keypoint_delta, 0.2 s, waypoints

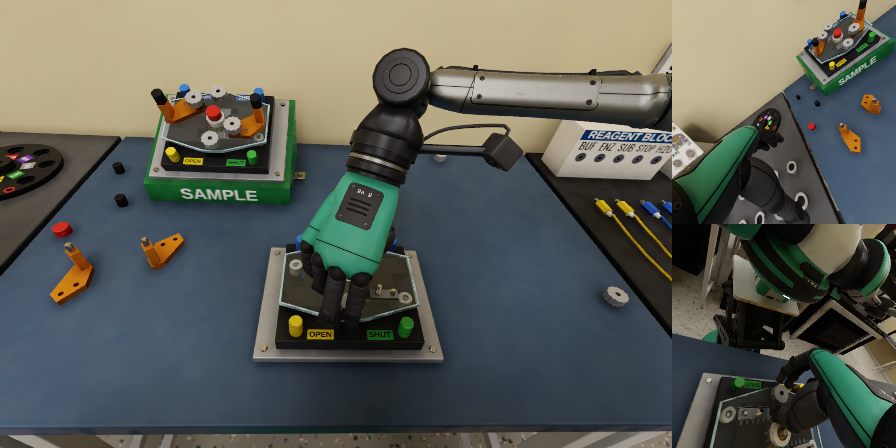R 37 310 207, -1 100 -3, -43 -3 -90, 30, tips 15 24 124, 24 69 125, 6 70 125, -10 39 64, -21 38 58. L -442 225 211, 0 100 0, 10 0 -100, 96, tips 15 12 123, 21 -106 124, 4 -106 125, -13 -107 122, -28 -104 102. Base. Head -16 32. Camera 379, 4 69 73, 100 -6 0

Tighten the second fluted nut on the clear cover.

R500501501499500495502500503t500500500i500500500m500500500r500501502l500501502 L500500500t500500500m500500500 B500500500 E499500
